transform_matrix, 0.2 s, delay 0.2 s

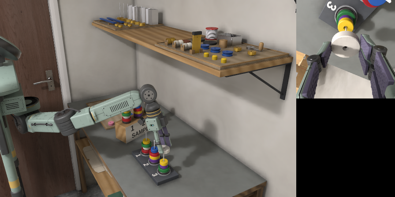R 721 -514 158, 17 -22 -96, 79 61 0, 48. Base. Camera 206 -1404 822, 41 82 -39, 89 -45 -2
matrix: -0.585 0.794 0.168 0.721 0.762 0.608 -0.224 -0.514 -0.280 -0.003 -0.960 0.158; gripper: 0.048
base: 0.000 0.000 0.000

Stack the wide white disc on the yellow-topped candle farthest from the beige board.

matrix: -0.585 0.793 0.168 0.722 0.762 0.609 -0.222 -0.514 -0.278 -0.002 -0.961 0.110; gripper: 0.039
